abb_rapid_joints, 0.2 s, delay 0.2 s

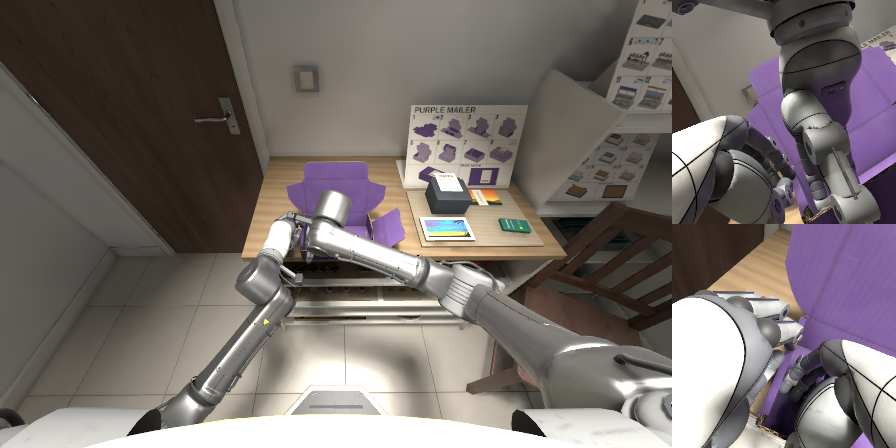R joints 40 15 -58 103 29 -88 82, 540 84 859, -32 28 -91, 94 0 -33, 64, tips 12 11 134, 24 92 136, 7 91 135, -12 91 131. L joints -1 15 -33 110 -35 -33 54, 585 119 884, 62 -19 -76, -76 6 -64, 1, tips 20 -56 124, 25 -74 136, 6 -73 135, -11 -74 131. Torso joints 777. Base. Head 0 50. Camera 127 1 1472, 64 0 -76, 0 -100 0
T_ROB_R: MoveAbsJ [40.2,14.9,-57.6,103.4,29.0,-88.2,82.2], vmax, fine, tool0;
T_ROB_R: g_MoveTo 63.9;
T_ROB_R: Set_thumb [12.1,11.1,134.0];
T_ROB_R: Set_index [23.9,91.8,135.6];
T_ROB_R: Set_middle [6.6,90.6,135.0];
T_ROB_R: Set_ring [-11.6,90.7,131.1];
T_ROB_L: MoveAbsJ [-1.4,15.5,-32.5,110.2,-34.6,-33.4,53.6], vmax, fine, tool0;
T_ROB_L: g_MoveTo 0.9;
T_ROB_L: Set_thumb [20.4,-56.2,124.1];
T_ROB_L: Set_index [25.2,-73.8,135.9];
T_ROB_L: Set_middle [6.5,-72.7,135.4];
T_ROB_L: Set_ring [-11.4,-74.0,130.9];
Set_torso [777.2];
Set_base [0.0,0.0,0.0];
Set_head [0.1,49.9];

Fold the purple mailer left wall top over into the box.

T_ROB_R: MoveAbsJ [39.9,15.6,-57.2,104.3,29.5,-87.9,81.5], vmax, fine, tool0;
T_ROB_R: g_MoveTo 62.5;
T_ROB_R: Set_thumb [11.9,11.1,134.0];
T_ROB_R: Set_index [26.8,89.1,135.5];
T_ROB_R: Set_middle [6.5,90.7,134.9];
T_ROB_R: Set_ring [-11.6,90.9,131.1];
T_ROB_L: MoveAbsJ [-1.4,14.7,-32.4,107.8,-35.1,-32.3,53.8], vmax, fine, tool0;
T_ROB_L: g_MoveTo 48.4;
T_ROB_L: Set_thumb [12.5,-12.6,135.4];
T_ROB_L: Set_index [24.8,-73.9,135.6];
T_ROB_L: Set_middle [6.5,-73.4,135.7];
T_ROB_L: Set_ring [-11.4,-74.3,130.9];
Set_torso [776.1];
Set_base [0.1,0.0,0.0];
Set_head [0.3,49.8];
